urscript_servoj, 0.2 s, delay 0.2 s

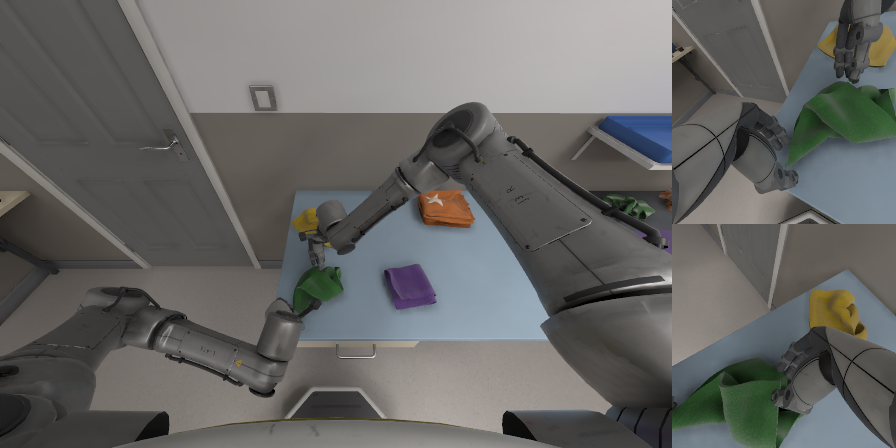R joints 93 19 -125 96 68 -28 92, 544 63 834, -45 -2 -89, 82 38 -42, 27, tips 15 29 134, 25 73 135, 6 73 135, -11 73 131. L joints 36 41 -99 133 4 -105 156, 371 122 805, 6 -27 -96, -68 -71 16, 42, tips 14 -22 134, 25 -80 136, 7 -79 135, -11 -80 131. Torso joints 802. Base. Head 0 48. Camera 134 1 1499, 67 0 -75, 0 -100 0
servoj([1.6194, 0.3302, -2.1756, 1.6783, 1.1819, -0.4834, 1.6044]) # right
rq_move(187) # right
set_thumb([0.015, 0.029, 0.134]) # right
set_index([0.025, 0.073, 0.135]) # right
set_middle([0.006, 0.073, 0.135]) # right
set_ring([-0.011, 0.073, 0.131]) # right
servoj([0.6211, 0.7149, -1.7243, 2.3143, 0.0690, -1.8318, 2.7230]) # left
rq_move(153) # left
set_thumb([0.014, -0.022, 0.134]) # left
set_index([0.025, -0.080, 0.136]) # left
set_middle([0.007, -0.079, 0.135]) # left
set_ring([-0.011, -0.080, 0.131]) # left
set_torso([0.802])
set_base([0.000, 0.000, 0.0000])
set_head([-0.0012, 0.8371])

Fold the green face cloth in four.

servoj([1.6076, 0.3322, -2.1758, 1.6780, 1.1566, -0.4859, 1.6191]) # right
servoj([0.5961, 0.7122, -1.7103, 2.3014, 0.0407, -1.8267, 2.7038]) # left
rq_move(152) # left
set_base([0.000, 0.000, -0.0001])
